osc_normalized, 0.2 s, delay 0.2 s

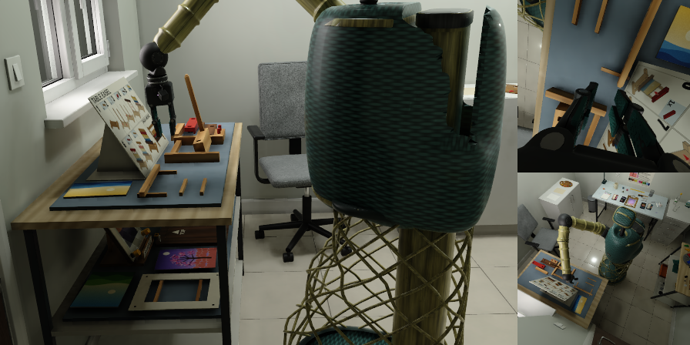R 701 -56 936, -4 -7 -100, 89 45 -7, 31. Base. Camera -242 1325 1347, 39 -86 -33, -92 -40 -2

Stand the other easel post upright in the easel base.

[-0.052, 0.310, -0.096, 0.336, 0.112, -0.040, 0.44, 0.000, 0.000, 0.000]
